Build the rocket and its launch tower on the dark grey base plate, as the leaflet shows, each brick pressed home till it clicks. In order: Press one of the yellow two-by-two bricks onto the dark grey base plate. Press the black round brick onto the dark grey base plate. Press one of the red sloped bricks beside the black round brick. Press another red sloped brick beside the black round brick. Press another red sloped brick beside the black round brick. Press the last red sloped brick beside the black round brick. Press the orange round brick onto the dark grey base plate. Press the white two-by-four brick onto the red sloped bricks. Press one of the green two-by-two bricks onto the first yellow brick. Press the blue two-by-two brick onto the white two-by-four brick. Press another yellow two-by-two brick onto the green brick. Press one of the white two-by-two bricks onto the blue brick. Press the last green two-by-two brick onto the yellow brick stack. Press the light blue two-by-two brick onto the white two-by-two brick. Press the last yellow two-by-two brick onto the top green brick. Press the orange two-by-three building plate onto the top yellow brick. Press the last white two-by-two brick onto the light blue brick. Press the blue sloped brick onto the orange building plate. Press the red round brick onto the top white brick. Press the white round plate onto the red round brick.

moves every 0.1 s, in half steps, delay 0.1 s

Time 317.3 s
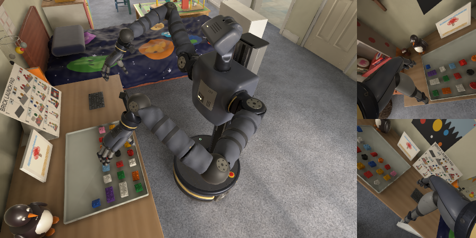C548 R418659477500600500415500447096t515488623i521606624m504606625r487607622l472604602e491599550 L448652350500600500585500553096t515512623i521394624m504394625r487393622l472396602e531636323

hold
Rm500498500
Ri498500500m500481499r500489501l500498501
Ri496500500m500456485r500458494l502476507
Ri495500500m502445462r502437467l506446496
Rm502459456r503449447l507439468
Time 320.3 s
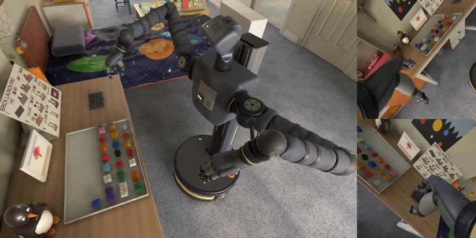C548 R418659477500600500415500447030t515516624i515578625m506543574r490540566l479539560e491600550 L541652328499600500600501499096t515512623i521394624m504394625r487393622l472396602e635636330

L602500473501518498500
L602500473500518500500
L599500474501516498500
L595500475499514497500
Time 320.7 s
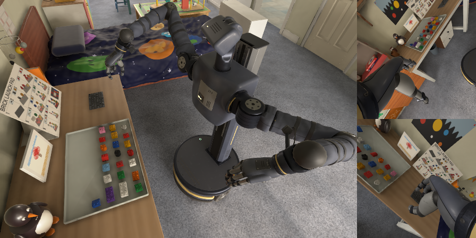C548 R418659477500600500415500447030t515516624i515578625m506543574r490540566l479539560e491600550 L563652322499600500599501486096t515512623i521394624m504394625r487393622l472396602e649637347

L577500479499512497500
L556500485501508498500
L533500490501504498500
hold
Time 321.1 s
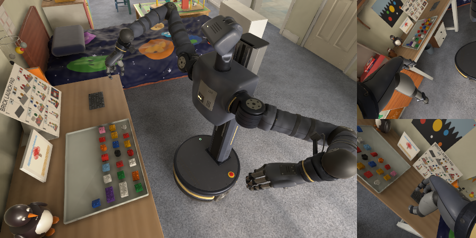C548 R418659477500600500415500447030t515516624i515578625m506543574r490540566l479539560e491600550 L578652319499600500598501478096t515512623i521394624m504394625r487393622l472396602e654640355

hold
hold
hold
hold
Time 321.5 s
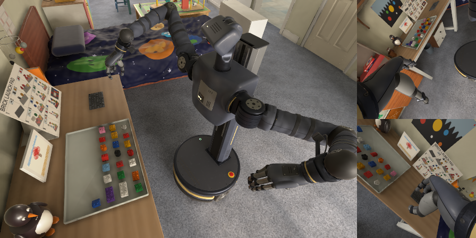C548 R418659477500600500415500447030t515516624i515578625m506543574r490540566l479539560e491600550 L579652318500600500598500478096t515512623i521394624m504394625r487393622l472396602e654640356

R501502503
R503506509500502500500e499522515
R503510518499506497500e496544526 Le499506497
R502516520497508497500e492562531
R503522516499508497500e486574529
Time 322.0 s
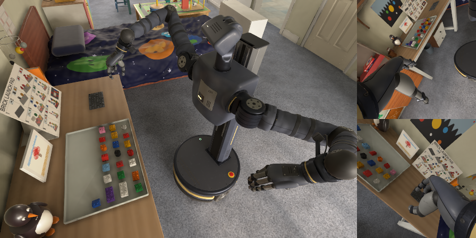C548 R419660480501600499414501449030t515516624i515578625m506543574r490540566l479539560e491604553 L579652318499600500598501478096t515512623i521394624m504394625r487393622l472396602e654640356

R502524507501506498500e478584527
R501520498501506498500e469586517
R497516489502506501500e464578507
R497512484503504503500e465566499
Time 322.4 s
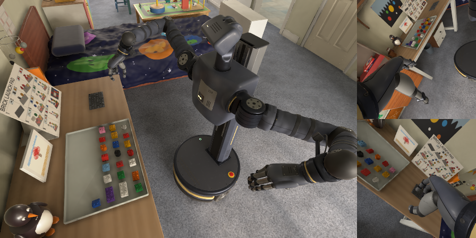C548 R419665481502600498411501454030t515515624i515578625m506543574r490540566l479539560e486621559 L579652318500600500598500478096t515512623i521394624m504394625r487393622l472396602e654641355

R497506482503502503500e466552493
R497502484e472536490
Re485518495
hold
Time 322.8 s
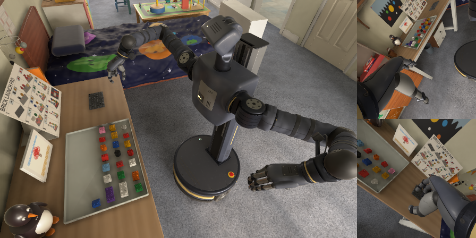C548 R418666477501600500411500455030t515516624i515578625m506543574r490540566l479539560e479633558 L579652318500600500598500478096t515512623i521394624m504394625r487393622l472396602e654641355

hold
hold
hold
R505510479499502502500
R511522455
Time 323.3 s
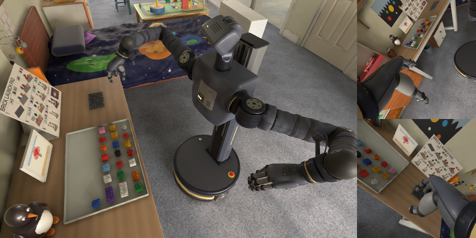C548 R418666477501600500411501455030t515515624i515578625m506543574r490540566l479539560e479633558 L579652318500600500598500478096t515512623i521394624m504394625r487393622l472396602e654641355

R515532431500502500500
R517540417
R518544409500504500500
R520544408
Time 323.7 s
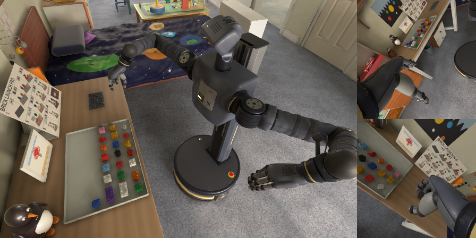C548 R421673464500600500410500456030t515516624i515578625m506543574r490540566l479539560e467646550 L579652318500600500598500478096t515512623i521394624m504394625r487393622l472396602e654641355

R520542408502504501500
R522544408502504501500
R523544406500504500500e453554406
R520544408
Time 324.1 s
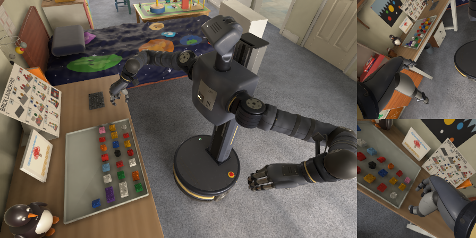C548 R426682444500600500409500459030t515516624i515578625m506543574r490540566l479539560e452663530 L579652318500600500598500478096t515512623i521394624m504394625r487393622l472396602e654641355

R520544410499504502500
R520546410
R522546408500504500500
R521548412
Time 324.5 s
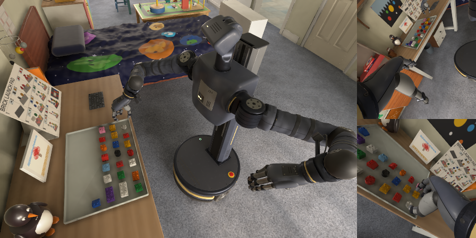C548 R430692424500600500408500462030t515515624i515578625m506543574r490540566l479539560e446673509 L579652318500600500598500478096t515512623i521394624m504394625r487393622l472396602e654641355

R517556423500502500500
R514562439499502502500
R510554459499502502500
R506540477e506512483
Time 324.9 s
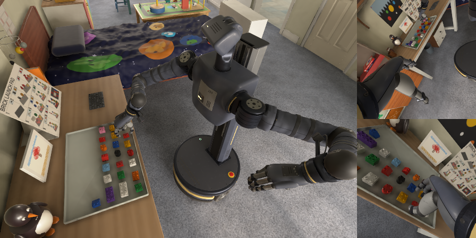C548 R434704407500600501407500463030t515515624i515578625m506543574r490540566l479539560e446681493 L579652318500600500598500478096t515512623i521394624m504394625r487393622l472396602e654641355

R503522491
R501506498
hold
hold
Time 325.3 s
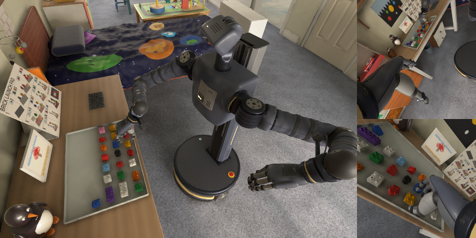C548 R435709404499600500407500464030t515515624i515578625m506543574r490540566l479539560e447683490 L579652318500600500598500478096t515512623i521394624m504394625r487393622l472396602e654641355

hold
R498514499t500504500i500496500
R497526501t500505500i500495500
R499528502t500505500
R500524500t500504500i500496500
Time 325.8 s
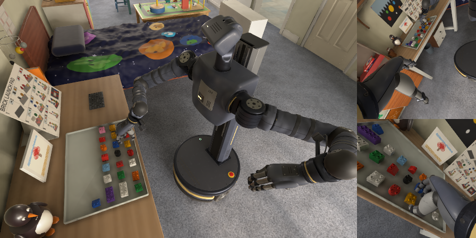C548 R435712404499600500407499464026t515518624i515575625m506543574r490540566l479539560e448684491 L579652318500600500598500478096t515512623i521394624m504394625r487393622l472396602e654641355

R500518500t500504500i500496500
R500512500i500496500
Rt500504500i500496500
R500502500t500504500i500496500
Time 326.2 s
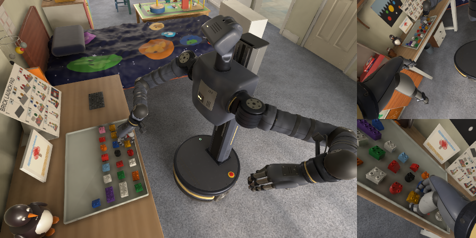C548 R435716404499600500407499464019t515523624i515571625m506543574r490540566l479539560e449686492 L579652318500600500598500478096t515512623i521394624m504394625r487393622l472396602e654641355

Rt500504500i500496500
Rt500499500i500499500
Rt501513497i502487497m500500498r500500498l500500499
Rt503526491i504474490m500500497r500500497l500500497
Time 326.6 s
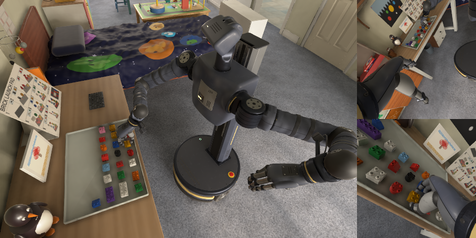C548 R435716404499600500407499464017t515525624i515569626m506543574r490540566l479539560e449686492 L579652318500600500598500478096t515512623i521394624m504394625r487393622l472396602e654641355

R500496500t504535486i505466485m500500497r500500497l501500497
R499474502m500500497r500500497
R497448508t504535486i505467485m500500497r500500497l501501498
R482436530t504534486m500500497r500500497l501500498
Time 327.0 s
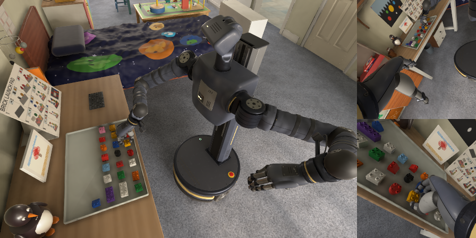C548 R435713404499600500407499464013t515527624i517567625m506543570r490540563l479539557e448685492 L579652318500600500598500478096t515512623i521394624m504394625r487393622l472396602e654641355

R463438555m500500497r500500497l500500498
R447460577m500500497r500500497l500500498e495462578
R439480587e504464594
R437492593500502500500m500500497r500501497l500501498e514468597
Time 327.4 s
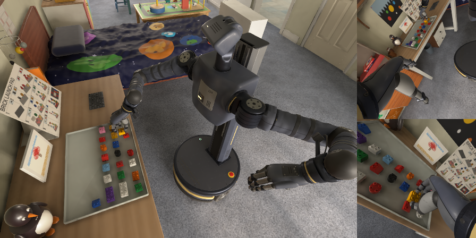C548 R426702417499600500407499464013t515527624i515567625m506543566r490540559l479540554e446678501 L579652318500600500598500478096t515512623i521394624m504394625r487393622l472396602e654641355

R438498591e521468594
R438500591
R437500593m500501498r499501499l500501499
R437500593500502500500
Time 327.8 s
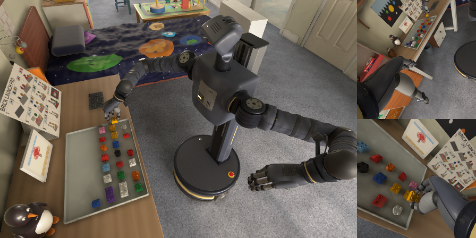C548 R412702437499600500406499465013t515527624i515567625m506543564r490541557l479541552e450671521 L579652318500600500598500478096t515512623i521394624m504394625r487393622l472396602e654641355

R438500591
R438500591500502500500m500501500r500502499
R437500593
R437498593
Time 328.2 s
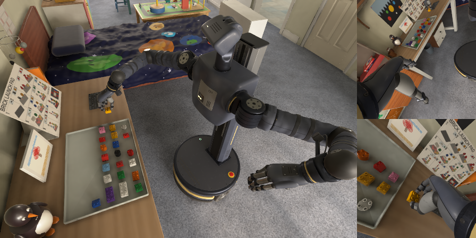C548 R398702457500600500406500466014t515527624i515567625m506545563r490543556l478542551e457663536 L579652318500600500598500478096t515512623i521394624m504394625r487393622l472396602e654641355

R438500591
R438500591499502502500
R438500591
R437500593502502501500
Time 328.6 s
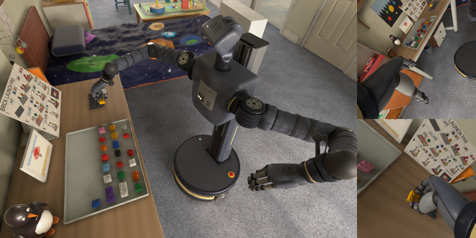C548 R384702477499600500406499466014t515527624i515567625m506545563r490543556l478542551e462656544 L579652318500600500598500478096t515512623i521394624m504394625r487393622l472396602e654641355

R438500591
R438500591
R440504590
R442514586499502502500
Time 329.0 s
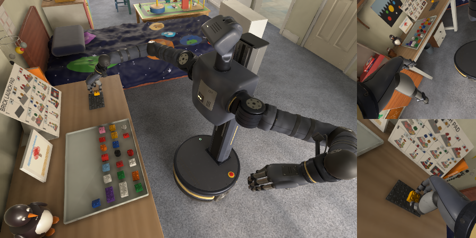C548 R371702496499600501406500467014t515527624i515567625m506545563r490543556l478542551e463654545 L579652318500600500598500478096t515512623i521394624m504394625r487393622l472396602e654641355

R449524578
R466534550e488514485
R484536522e492508491
R496524505502500501500
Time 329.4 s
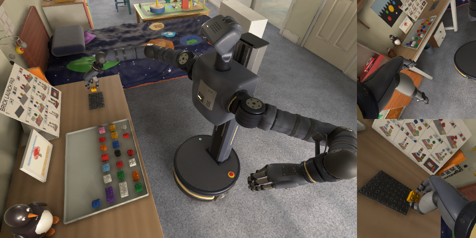C548 R362708510499600500405499468014t515527624i515567625m506545563r490543556l478542551e461657542 L579652318500600500598500478096t515512623i521394624m504394625r487393622l472396602e654641355

R499508502
hold
hold
R501510498
R501520498501498498500
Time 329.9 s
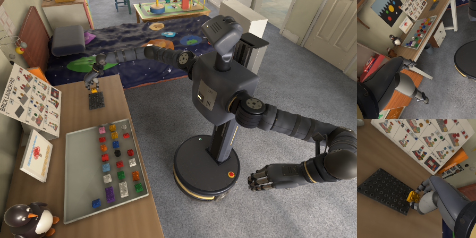C548 R361710510499600501405499468014t515527624i515567625m506545563r490543556l478542551e460658542 L579652318500600500598500478096t515512623i521394624m504394625r487393622l472396602e654641355

R500524500
R498522499
R500516500
R500512500
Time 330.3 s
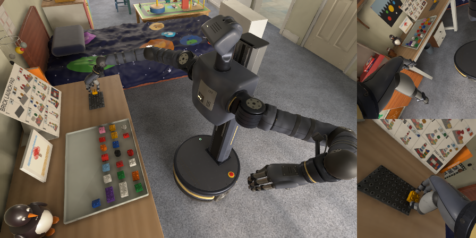C548 R361714510500600501406500467014t515527624i515567625m506545563r490543556l478542551e460660541 L579652318500600500598500478096t515512623i521394624m504394625r487393622l472396602e654641355

R500510500
R501514498t503534485
R500520500
R500524500
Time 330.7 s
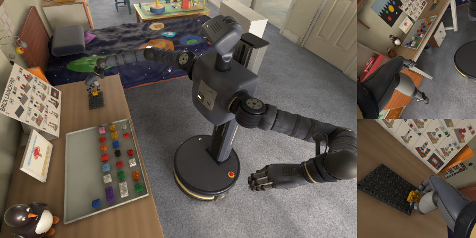C548 R361716510499600501406500467014t515527624i515567625m506545563r490543556l478542551e460660541 L579652318500600500598500478096t515512623i521394624m504394625r487393622l472396602e654641355

L497500501
R500518500
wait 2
R500512500t501518495i503482495
R500506500t500501500i500499500
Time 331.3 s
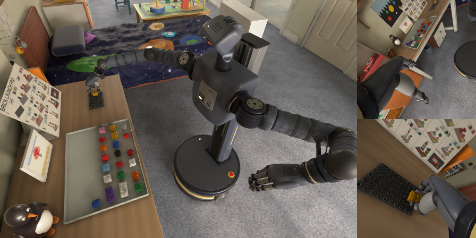C548 R361717510499600501406499467014t515527623i515567625m506545563r490543556l478542551e460661540 L580652318499600500598501478096t515512623i521394624m504394625r487393622l472396602e654641356

R500504500499498497500t500499500i500501500
R502502501t500498500i500503500
Rt500497500i500503500
R500498500t500491500i500508500m500499503r500499502l500499502
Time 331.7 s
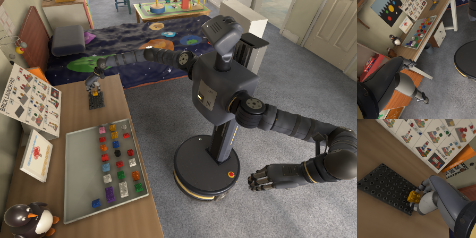C548 R361717510500600500406500466018t514525624i515569625m506545563r490543556l478542551e460661540 L579652318500600500598500478096t515512623i521394624m504394625r487393622l472396602e654641356

Rt500490500i500510500m500499506r500496503l500499504
R500492500t500493500i500506500r500499505l500499503
R500472500m500500506r500499503l501499505
R502448494m500500505r500501505l501499504
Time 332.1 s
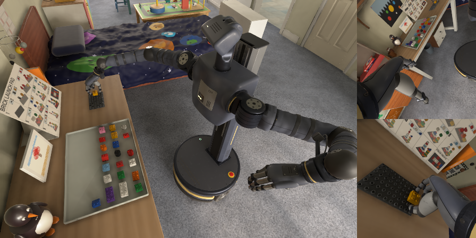C548 R361716510500600500406500466031t514515624i515579625m506544568r490540559l478540554e460661540 L579652318500600500598500478096t515512623i521394624m504394625r487393622l472396602e654641356

R516436470m500499505l501499504
R530438442500498500500l500500502
R541458423500496500500r500500502l500500501
R547480410500496500500
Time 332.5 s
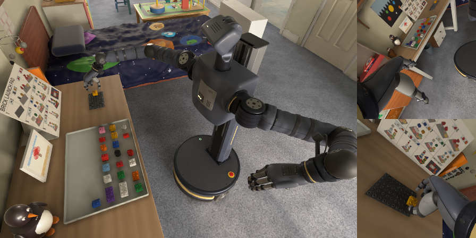C548 R364704504500600500406500466031t514515624i515578625m506543574r490541564l479539559e461656543 L579652318500600500598500478096t515512623i521394624m504394625r487393622l472396602e654641356

R549494405501496498500
R549500405501496498500r500499501
R549500405500496500500
R549500403498496499500e487512483
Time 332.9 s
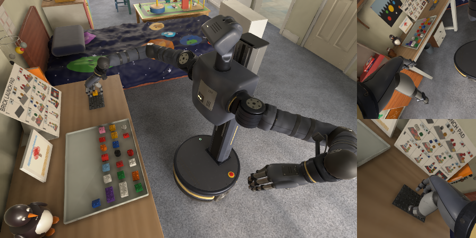C548 R375701484500600501407500463031t514515624i515578625m506543574r490541565l478539559e461657543 L579652318500600500598500478096t515512623i521394624m504394625r487393622l472396602e654641356

R549500403498496499500
R549500405500494500500
R549500405500494500500
R549500405500496500500
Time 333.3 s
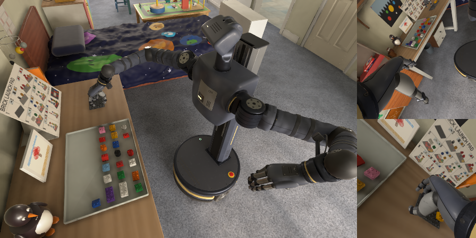C548 R386701463500600500408500460031t514515624i515578625m506543574r490540566l478539559e457661537 L579652318500600500598500478096t515512623i521394624m504394625r487393622l472396602e654641356

R549500403500496500500
R549500403501494498500
R549500405
R549500405498496499500e474522434
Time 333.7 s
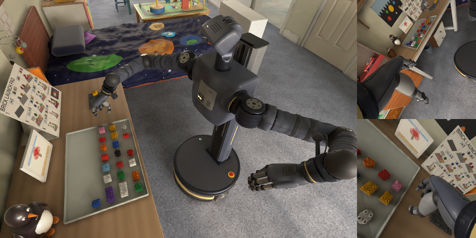C548 R397701442500600501410500457031t514515624i515578625m506543574r490540566l478539559e451668526 L579652318500600500598500478096t515512623i521394624m504394625r487393622l472396602e654641356

R551502405498496499500
R551500405500494500500
R549500403
R549500405500496500500
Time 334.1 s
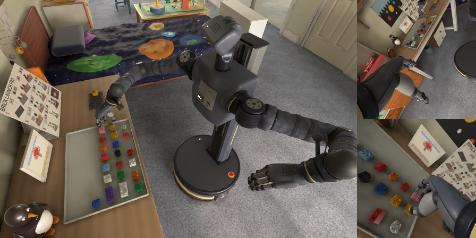C548 R408701422500600500411500454031t514515624i515578625m506543574r490540566l478539559e446673510 L579652318500600500598500478096t515512623i521394624m504394625r487393622l472396602e654641355

R549502405500496500500
R549504405500496500500
R547514410500496500500e500512418
R541524421e504512432
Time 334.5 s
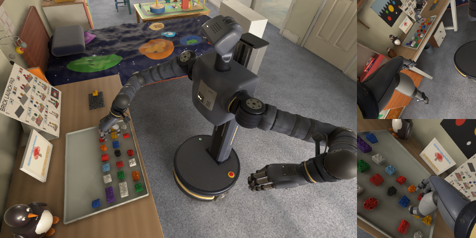C548 R419702401500600500413500451031t514515624i515578625m506543574r490540566l478539559e444677490 L579652318500600500598500478096t515512623i521394624m504394625r487393622l472396602e654641355

R527532450499498502500
R512534477
R504524495
hold
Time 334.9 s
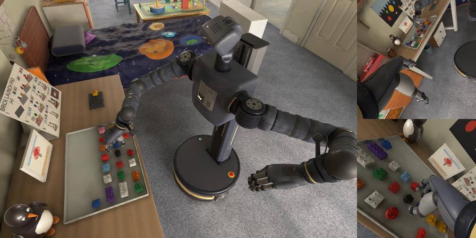C548 R425708389499600501413500450031t514515624i515578625m506543574r490540566l478539559e445680480 L579652318500600500598500478096t515512623i521394624m504394625r487393622l472396602e654641355

hold
R500500500
R500502500t501504500i501496500
R500514500t501505500i501495500
R498526499
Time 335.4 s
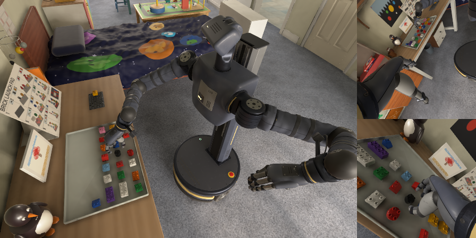C548 R425709389499600500413500450030t515515624i515578625m506543574r490540566l478539559e446681480 L579652318500600500598500478096t515512623i521394624m504394625r487393622l472396602e654641355

R498528499t500504500i500496500
R500522500i500496500
R502516501t500503500
R500512500t500503500i500496500
